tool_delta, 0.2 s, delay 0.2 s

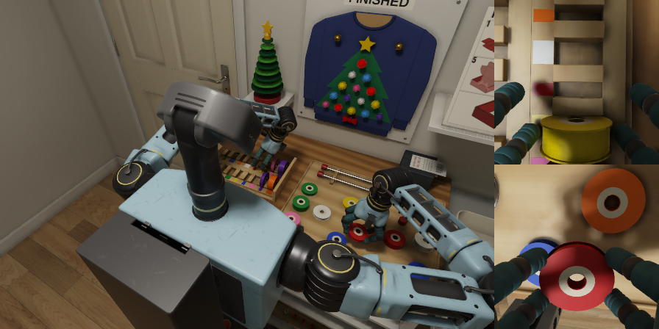R 296 730 516, -13 99 8, 86 16 -48, 41, tips 19 -28 130, 19 29 131, -19 30 131, -19 -30 131. L 33 750 873, -33 93 18, 48 0 88, 77, tips 19 47 131, 19 -47 131, -19 -38 132, -19 38 132. Base. Camera 802, -3 66 75, 100 4 0

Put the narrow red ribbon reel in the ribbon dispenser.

R535449489520500500485t500513497i500479494m500479494r500521494 L504500490500500500501t500500500i500500500m500492500r500508500 B500500500
